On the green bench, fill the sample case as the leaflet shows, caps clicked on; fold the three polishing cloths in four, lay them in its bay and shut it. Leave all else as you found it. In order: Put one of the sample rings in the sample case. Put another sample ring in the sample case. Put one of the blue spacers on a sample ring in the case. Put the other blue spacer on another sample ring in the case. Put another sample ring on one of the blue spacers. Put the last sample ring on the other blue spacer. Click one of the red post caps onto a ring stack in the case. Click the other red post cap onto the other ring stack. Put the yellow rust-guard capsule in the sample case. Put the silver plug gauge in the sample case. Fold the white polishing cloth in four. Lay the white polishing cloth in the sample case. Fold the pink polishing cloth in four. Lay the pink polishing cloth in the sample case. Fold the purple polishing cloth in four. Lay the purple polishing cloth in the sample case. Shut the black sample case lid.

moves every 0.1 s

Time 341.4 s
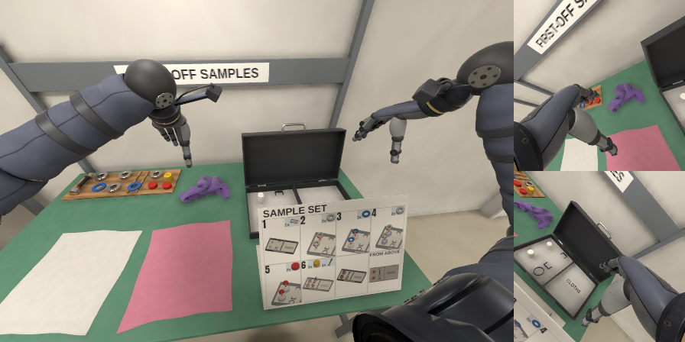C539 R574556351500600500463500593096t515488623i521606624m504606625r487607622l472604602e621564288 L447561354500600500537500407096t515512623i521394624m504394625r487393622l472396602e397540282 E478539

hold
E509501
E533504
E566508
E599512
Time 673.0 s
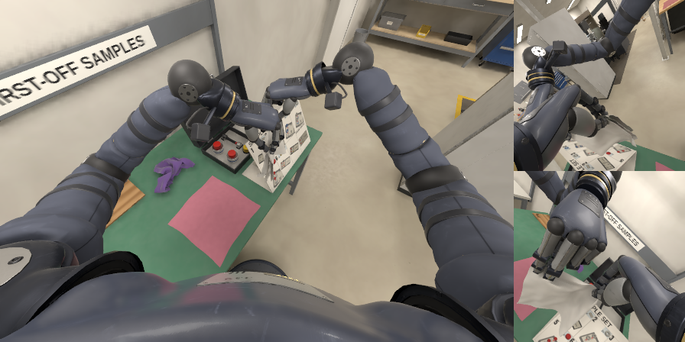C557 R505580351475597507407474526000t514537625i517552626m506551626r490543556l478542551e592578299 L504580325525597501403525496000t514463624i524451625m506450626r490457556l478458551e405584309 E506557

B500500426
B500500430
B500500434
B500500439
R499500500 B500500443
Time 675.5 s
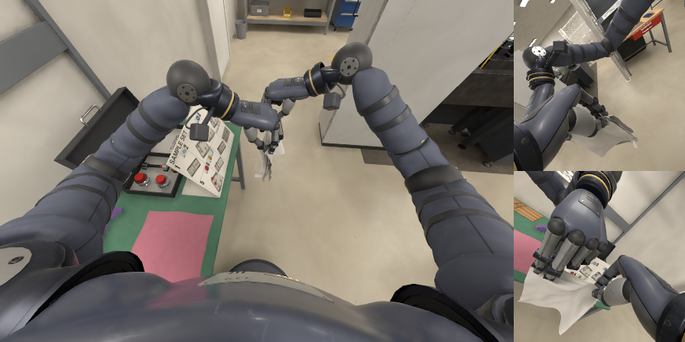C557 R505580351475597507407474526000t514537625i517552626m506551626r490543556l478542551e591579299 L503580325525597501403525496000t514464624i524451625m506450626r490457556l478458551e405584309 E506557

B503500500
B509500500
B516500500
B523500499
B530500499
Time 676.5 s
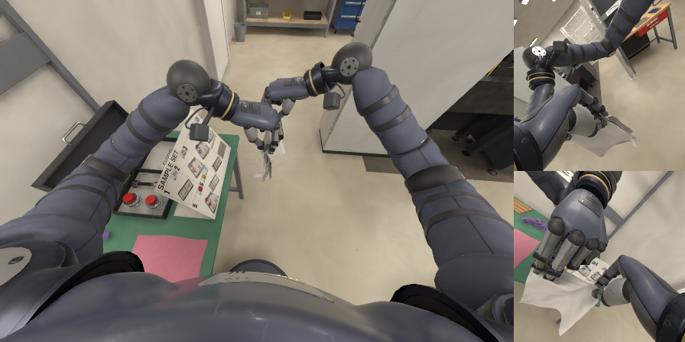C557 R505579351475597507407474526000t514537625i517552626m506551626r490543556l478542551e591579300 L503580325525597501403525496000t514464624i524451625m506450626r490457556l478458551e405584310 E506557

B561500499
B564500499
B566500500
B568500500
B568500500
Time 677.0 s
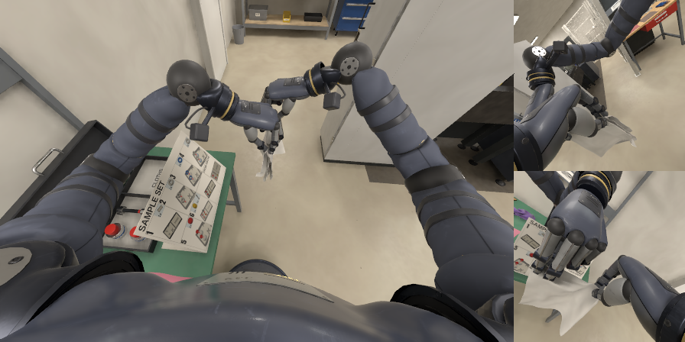C557 R505580351475597507407474526000t514537625i517552626m506551626r490543556l478542551e591579299 L503580325525597501403525496000t514464624i524451625m506450626r490457556l478458551e404584309 E506557

B568500499
B567500499
B566500500
B563500500
B559500500
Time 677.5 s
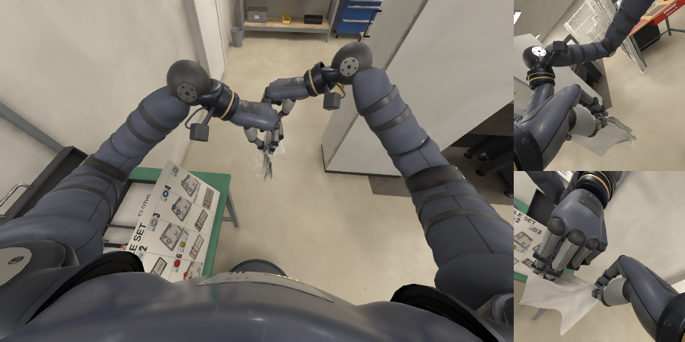C557 R505580351475597507407474526000t514537625i517552626m506551626r490543556l478542551e591578299 L503580325525597501403525496000t514464624i524451625m506450626r490457556l478458551e404584308 E506557

B555500499
L500499497 B551500500
B546500500
B540500500
R500499498 B533500499
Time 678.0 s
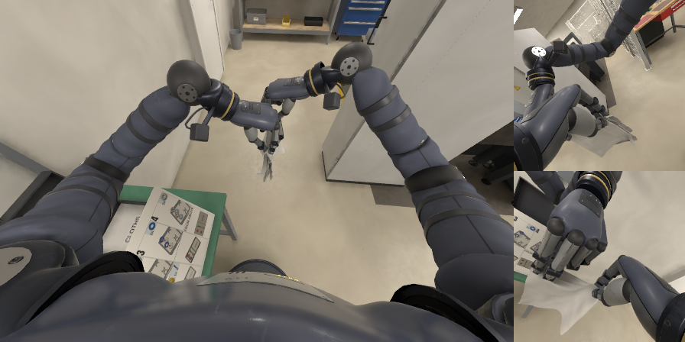C557 R505580351475597507407474526000t514537625i517552626m506551626r490543556l478542551e591578298 L503580325525597501403525496000t514464624i524451625m506450626r490457556l478458551e405584308 E506557

B526500500
B520500500
B513500500
hold
B501500503
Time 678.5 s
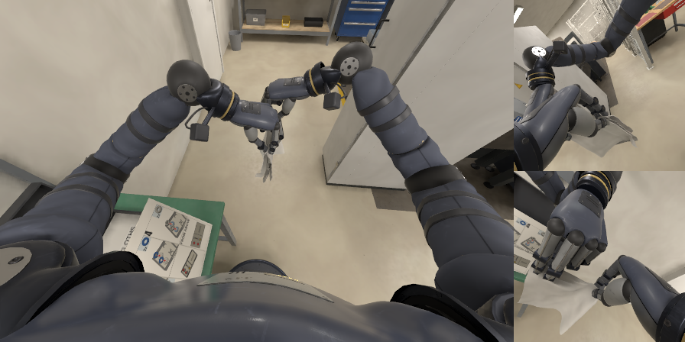C557 R505580351475597506407474526000t514537625i517552626m506551626r490543556l478542551e591578298 L503580324525597501403525496000t514464624i524451625m506450626r490457556l478458551e405584308 E506557

B501500509
B503500517
B504500524
B506500530
B507500537
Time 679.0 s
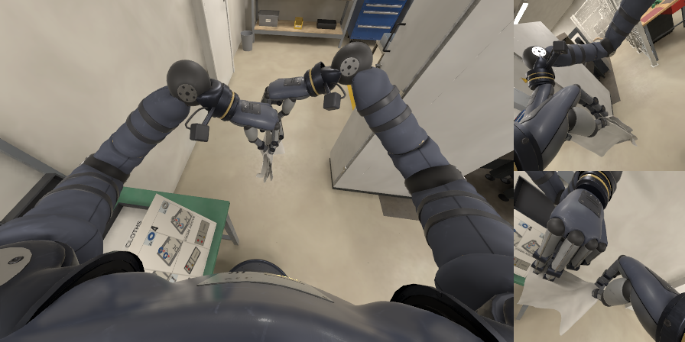C557 R505580351475597507407474526000t514537625i517552626m506551626r490543556l478542551e591579299 L503580325525597501403525496000t514464624i524451625m506450626r490457556l478458551e404584309 E506557

L498500500 B508500543
R498499499 B508500549
R498499499 B510500554
B511501560
B512501565
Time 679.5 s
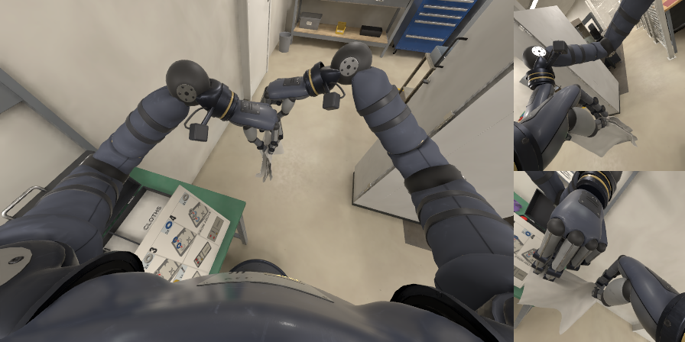C557 R504579351475597507407474526000t514537625i517552626m506551626r490543556l478542551e591579300 L503580325525597501403525496000t514463624i524451625m506450626r490457556l478458551e404584309 E506557

B512501569
B513501572
B514501576
B515501579
R499500500 B515501581
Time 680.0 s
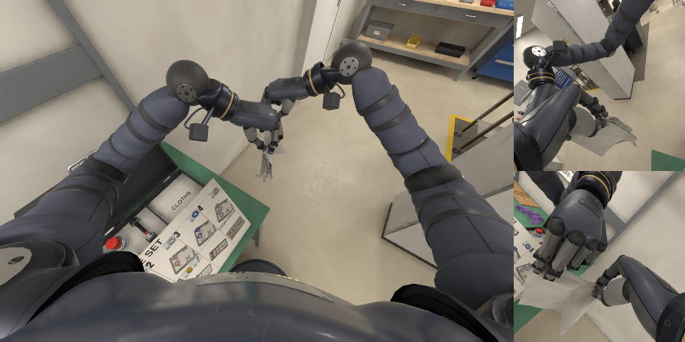C557 R504580351475597507407474526000t514537625i517552626m506551626r490543556l478542551e591578299 L503580325525597501403525496000t514463624i524451625m506450626r490457556l478458551e404584309 E506557

B515501583
R499500500500499500500 B515501584
L499499499500499500500 B515501585
B516501585
B516501585
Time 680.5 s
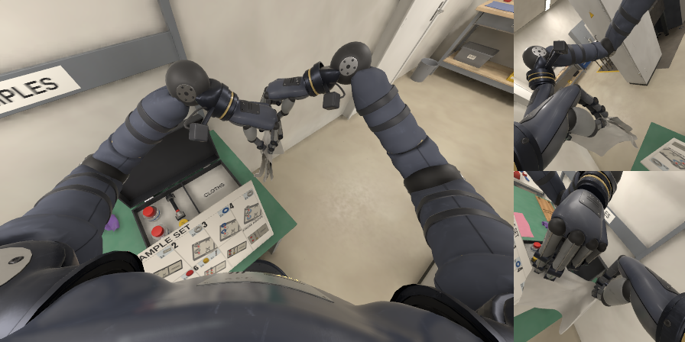C557 R504580351475597506407474525000t514537625i517552626m506551626r490543556l478542551e591578299 L503580325525597501403525495000t513463624i524452625m506450626r490457556l478458551e404584308 E506557

B515501583
L500500499 B514501582
B514501579
B514501576
B514501572
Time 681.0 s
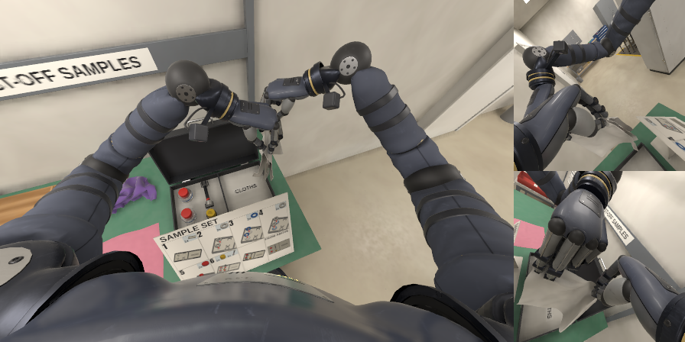C557 R504580351475597506407474525000t515537625i517552626m506550626r490543556l478542551e591578299 L503580325525597501403525495000t513463624i524452625m506450626r490457556l478458551e404584308 E506557

B513501569
B512501564
B511501559
B510501553
R501499499 B508501548
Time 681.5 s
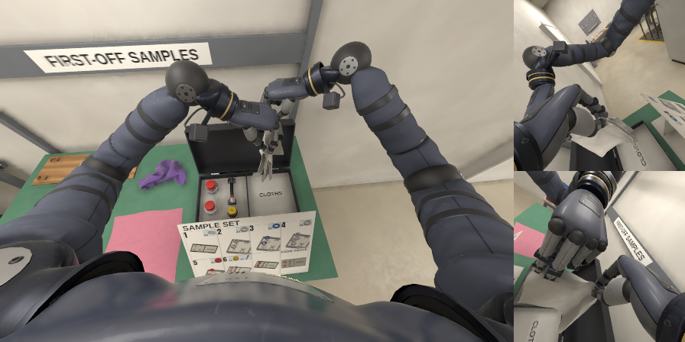C557 R504580351475597506407474525000t515537625i517552626m506550625r490543556l478542551e591578299 L503580325525597501403525495000t513463624i524452625m506449626r490457556l478458551e404584308 E506557

R501499500500501500500 B507501542
B507501536
R501500500 L502500499 B506501529
B504501522
R502500500 L501500499500501500500 B502501515
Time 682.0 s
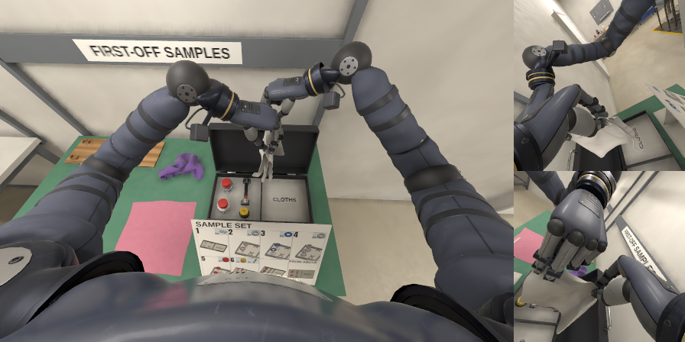C557 R504580351475597506407475525000t515537625i517552626m506550625r490543556l478542551e591578300 L503580325525597501403525495000t513463624i524452625m506449626r490457556l478458551e404584308 E506557

L501499498 B501501508
hold
hold
hold
hold
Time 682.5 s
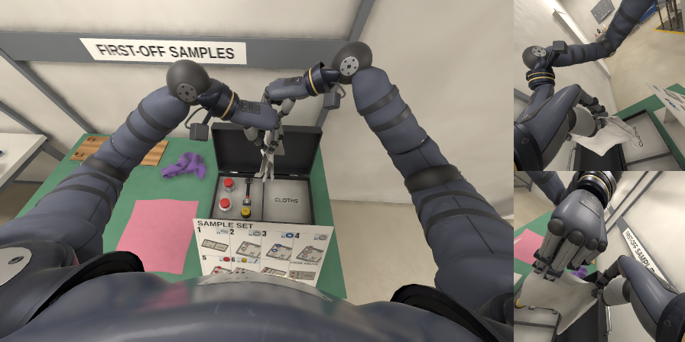C557 R504579351475597507407474525000t515537625i517552626m506550625r490543556l478542551e591578299 L503580325525597501403525496000t513463624i524452625m506449626r490457556l478458551e404584309 E506557

hold
L500500499
hold
R501500500
hold
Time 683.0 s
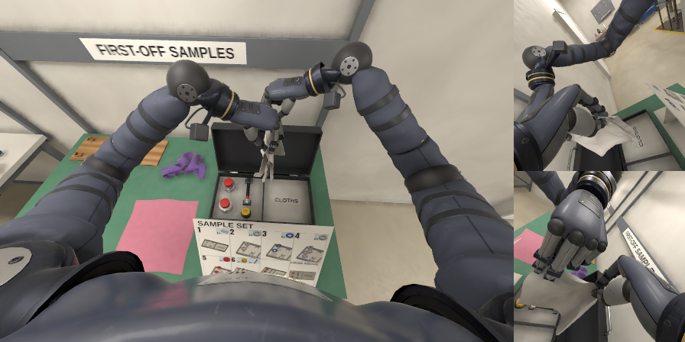C557 R505580351475597506407474525000t515537625i517552626m506550625r490543556l478542551e591578299 L503580325525597501403525496000t513463624i524452625m506449626r490457556l478458551e405584309 E506557

hold
R500500500 L500500500 B500500500
hold
hold
hold
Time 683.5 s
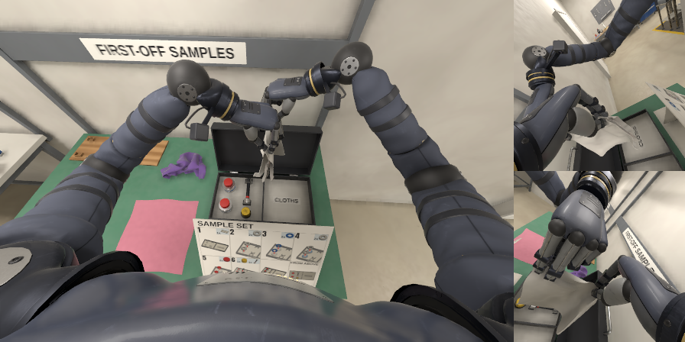C557 R505580351475597506407474526000t515537625i517553626m506550625r490543556l478542551e591578299 L503580325525597501403525496000t513463624i524452625m506449626r490457556l478458551e405584309 E506557

hold
hold
hold
hold
hold
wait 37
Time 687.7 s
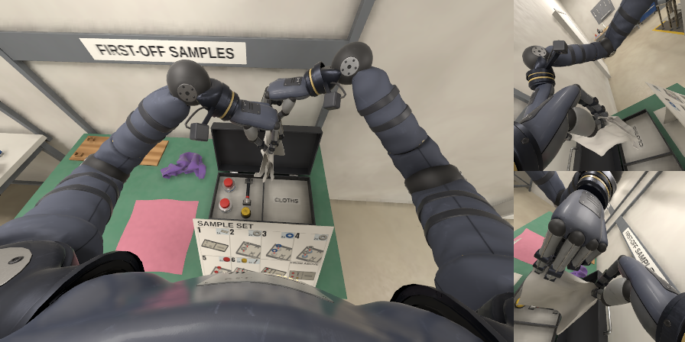C557 R505580351475597506407474526000t515537625i517553626m506550625r490543556l478542551e591578299 L503580325525597501403525496000t513463624i524452625m506449626r490457556l478458551e405584309 E506557

R497505500 L497505500500501500500
R493511501 L493511500500502501500
R489517501500499499500 L490517501500503501500
R487521502 L487521501500503501500
R485525502 L485525501500504502500
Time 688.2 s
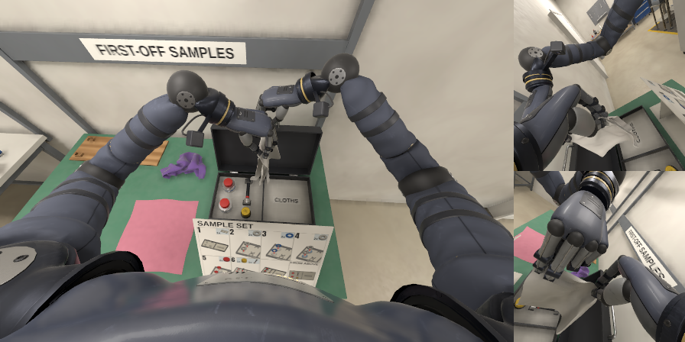C557 R501586351476597506406475525000t515537625i517553626m506550625r490543556l478542551e589581299 L499587325524597500403524500000t513463624i524452625m506450626r490457556l478458551e401586305 E506557

R484527502 L484527502500504502500
R484528502500500499500 L484528502500505502500
R484528502500499499500 L484528501500505502500
R483528502 L484528501500504502500
R484528502500500499500 L483528502500504502500
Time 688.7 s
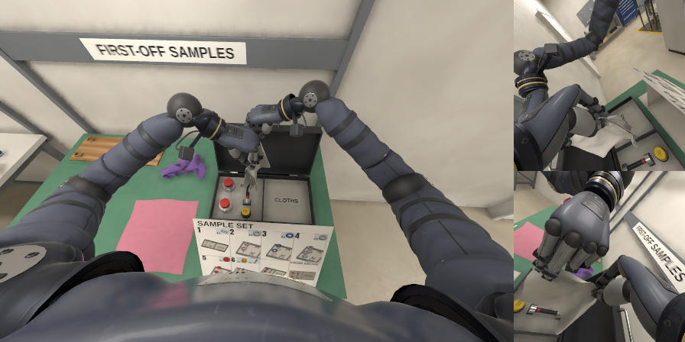C557 R492602352477597505406476524000t515537625i517553626m506550625r490543556l478542551e582588298 L491602326521598499402521508000t513463624i524452625m506450626r490457556l478458551e394590296 E506557

R484528502 L483528502500505502500
R484528502500499499500 L484528501500505502500
R484528502 L484528501501505502500
R484528502 L484528502501504502500
R483528502 L484528502500504502500
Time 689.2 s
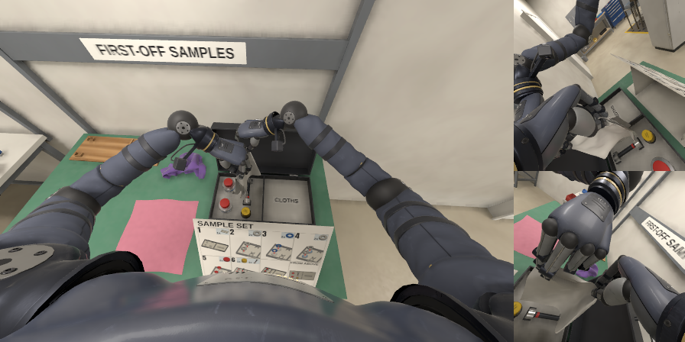C557 R483617353478598505405478523000t515537625i517553626m506550625r490543556l478542551e575593297 L482617327517599498403517517000t513463624i524452625m506450626r490457556l478458551e389592290 E506557

R484527502500499499500 L484527501500505502500
R486524501 L486524501500504502500
R488520501 L488521501500503502500
R491516501 L491516501500503501500
R494511501 L494511500500502501500
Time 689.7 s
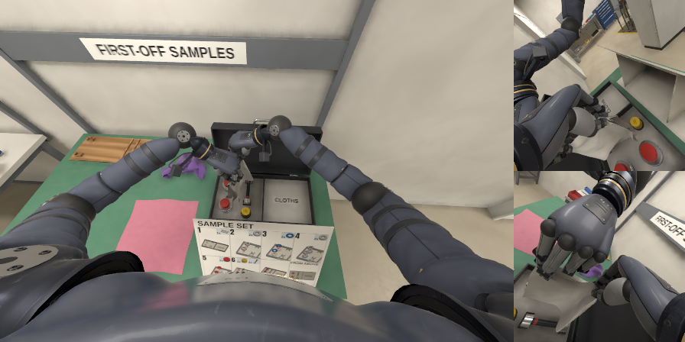C557 R476629354479598504405479522000t515537625i517553626m506550625r490543556l478542551e568597296 L474629328514599497404515523000t513463624i524452625m506450626r490457556l478458551e387593286 E506557

hold
R499501500
L500500500
hold
hold
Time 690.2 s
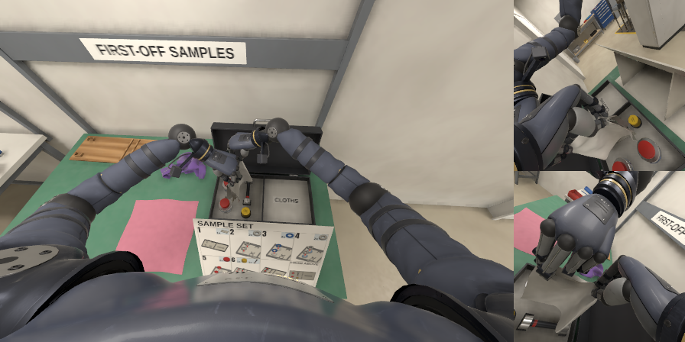C557 R475631354479598504405479522000t515537625i517553626m506550625r490543556l478542551e567598296 L473631328513599496404514524000t513463624i524452625m506450626r490457556l478458551e387593286 E506557

hold
hold
hold
Le497494503
Le492484507
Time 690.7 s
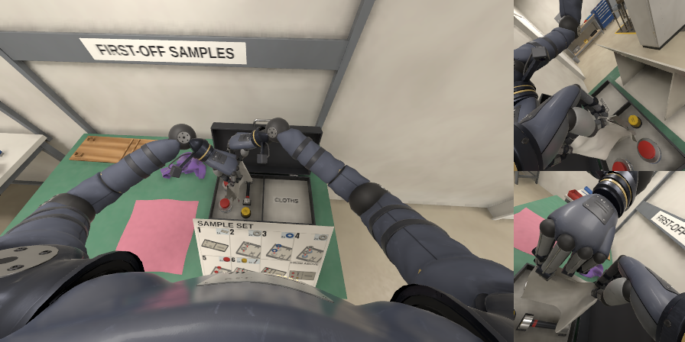C557 R475631354479598504405479522000t515537625i517553626m506550625r490543556l478542551e567598296 L474631328513599496404514524000t513463624i524452625m506450626r490457556l478458551e387592286 E506557

L500499500e489477510
Le490476511
Le491476511
Le493477510
Le495477510
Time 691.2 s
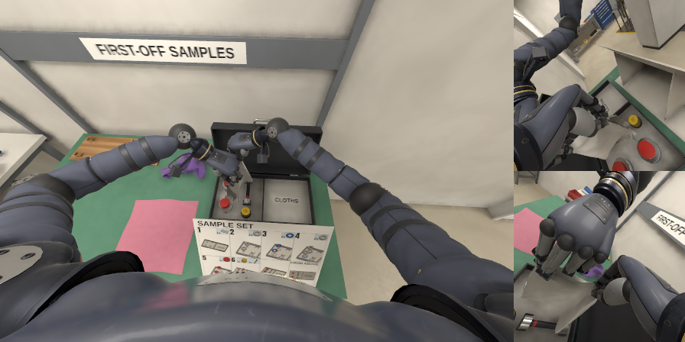C557 R475631354479598504405479522000t515537625i517553626m506550625r490543556l478542551e567598296 L474631328513599496404514524000t513463624i524452625m506450626r490457556l478458551e382579292 E506557

Le496478510
Le496478509
Le498479509
hold
hold
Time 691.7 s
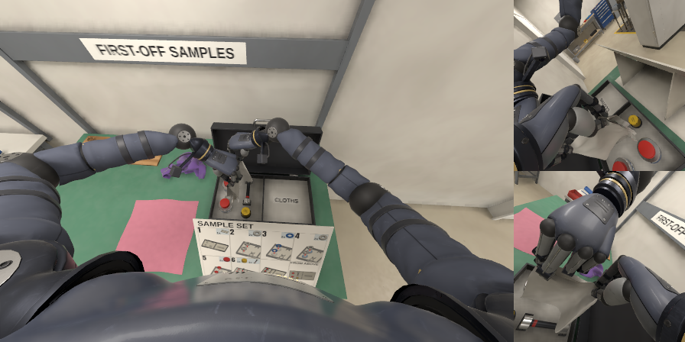C557 R475631354479598504405479522000t515537625i517553626m506550625r490543556l478542551e567598296 L473631328513599497404514524000t513463624i524452625m506450626r490457556l478458551e380569297 E506557

hold
hold
hold
hold
hold
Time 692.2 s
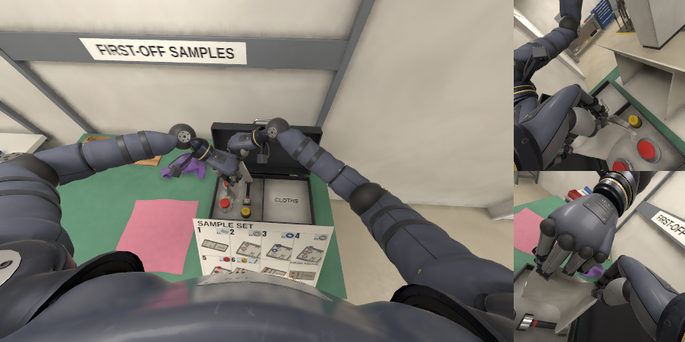C557 R475631354479598504405479522000t515537625i517553626m506550625r490543556l478542551e567598296 L473631328513599496404514524000t513463624i524452625m506450626r490457556l478458551e380569296 E506557

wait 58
Rm499487492
hold
hold
hold
hold
hold
R501504500 L501504500
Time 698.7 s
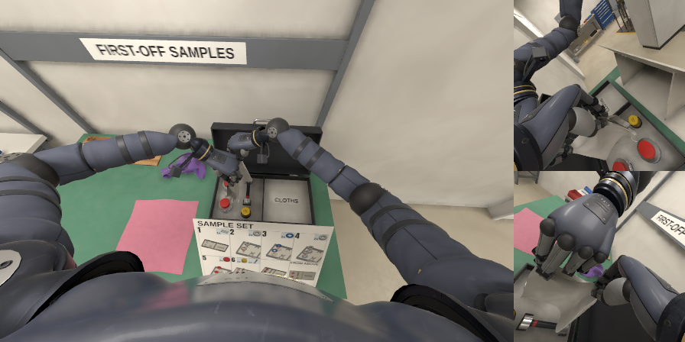C557 R475631354479598504405479522000t516537625i517552626m507550625r490543556l478542551e567598296 L474631328513599496404514524000t513463624i524452625m506450626r490457556l478458551e380569296 E506557

R502509500 L502509499
R503513500 L503514499500500501500
R505516499 L505516499501500502500
R507519499 L507518499501500502500
R509520500 L509519499501500502500e510506507
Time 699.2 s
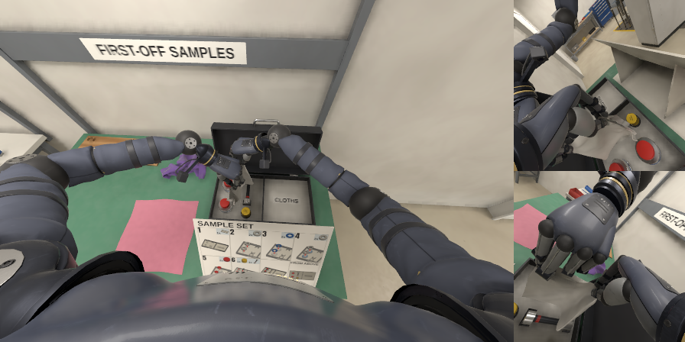C557 R477638354479598504405479522000t516537625i517552626m507550625r490543556l478542551e567600294 L476638328511599497404512524000t513463624i524452625m506450626r490457556l478458551e383573298 E506557

R511519500 L512519499501500502500e512506509
R514518499 L513518499501500502500
R516516499 L516516499501500502500
R517514499 L518514499500500503500
R519511499 L520511498500500503500
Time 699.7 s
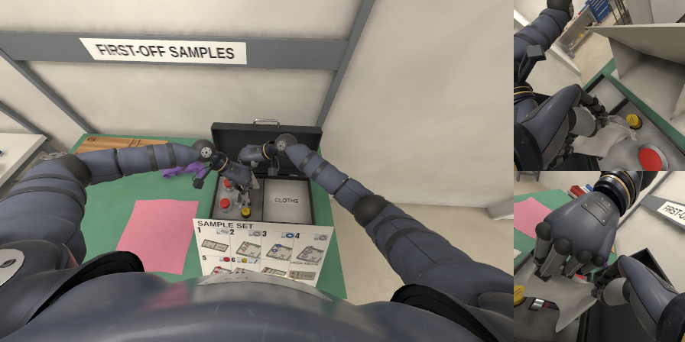C557 R483647354479598504405479522000t516537625i517552626m507550625r490543556l478542551e571603290 L482647328508600498403508524000t513463624i524452625m506450626r490457556l478458551e391577303 E506557

R521509499 L521509498501500502500
R521507498 L521507498501500502500
R522506498 L521506498501500502500
R522505499 L522505499501500502500
R522506499 L523505498501500502500
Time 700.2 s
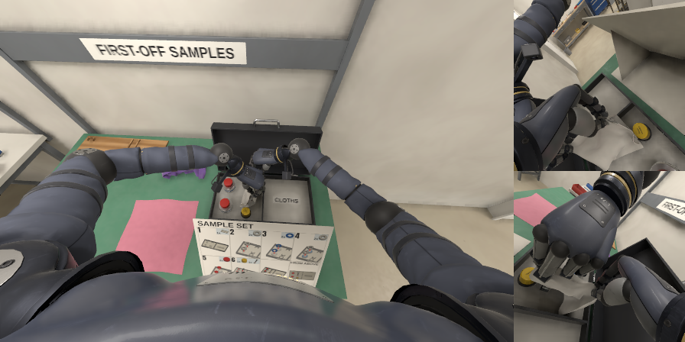C557 R496652353479598505405479522000t516537625i517552626m507550625r490543556l478542551e578604286 L494652327503600499403503524000t513463624i524452625m506450626r490457556l478458551e401580309 E506557

R522506499 L522505498501500502500
R521507499e513498495 L522506498501500502500
R521508499 L521507498
R520509499 L521509499500500501500
R520510499 L520511498500500501500
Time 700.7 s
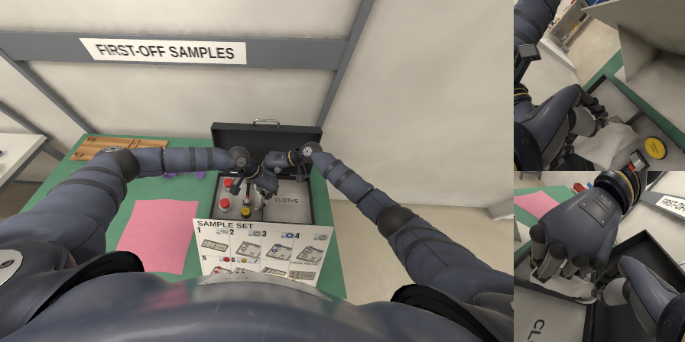C557 R508656352479598505405479522000t516537625i517552626m507550625r490543556l478542551e584604282 L506656326500600500403500525000t513463624i524452625m506450626r490457556l478458551e412583313 E506557

R519512499 L519511498501500501500
R519513499500500499500 L518512498501500501500
R518513499 L518513498
R518513499 L518514498500500501500
R518514499 L518514499
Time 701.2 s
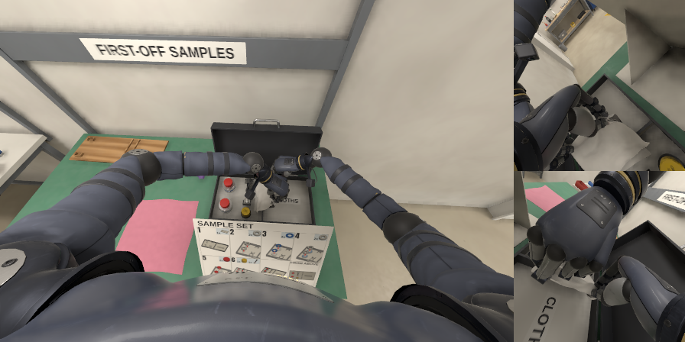C557 R517662352480598505405479522000t516537625i517552626m507550625r490543556l478542551e587605279 L515662326498600500403498525000t513463624i524452625m506450626r490457556l478458551e423588314 E506557

R518514499 L518513499501500501500
R518513499 L518513498
R518513499 L518513498
R517513499 L518513498500500501500
R515512499 L516511499
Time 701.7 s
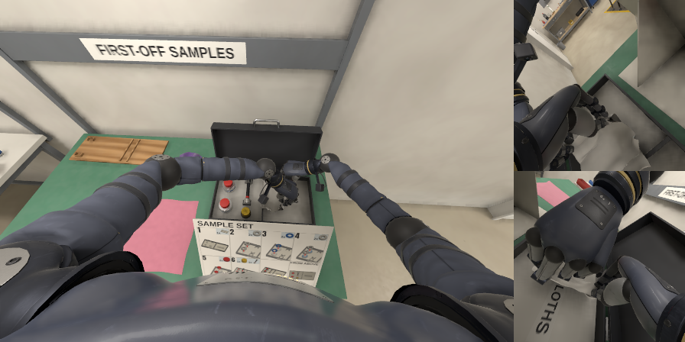C557 R528670351480598505405479522000t516537625i517552626m507550625r490543556l478542551e588606277 L526670325496600501403496525000t513463624i524452625m506450626r490457556l478458551e435592313 E506557

R513510499 L513509499
R510507500 L510507499501499500500
R507505500 L507505499
L503503499
hold
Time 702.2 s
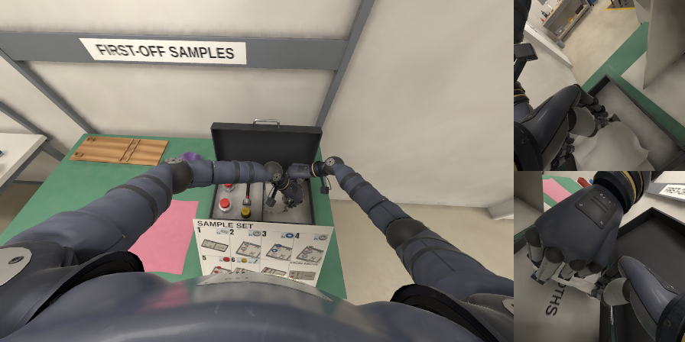C557 R532674351480598505405479522000t516537625i517552626m507550625r490543556l478542551e588606276 L531674325495600501403495524000t513463624i524452625m506450626r490457556l478458551e441594312 E506557

hold
L500499500
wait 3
R500500500
R502501499 L501501499500500501500
R503503499 L503503499
R504504499 L504504499
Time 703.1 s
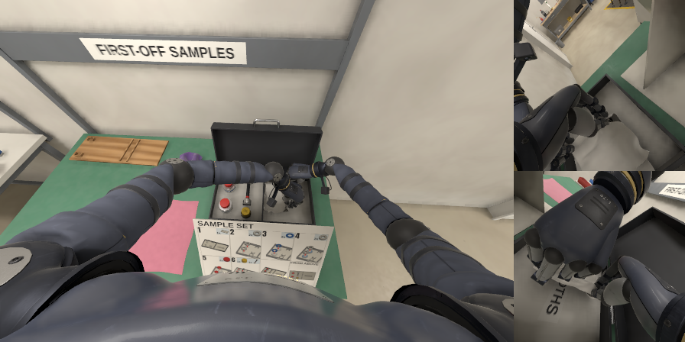C557 R533674351480598505405479522000t516537625i517552626m507550625r490543556l478542551e589606276 L532674325494600501403494524000t513463624i524452625m506450626r490457556l478458551e442594312 E506557

R504504499 L504504499
R504504499 L504504499500500501500
R504504499 L504503498
R504503499 L504503498
R504503499 L504504499
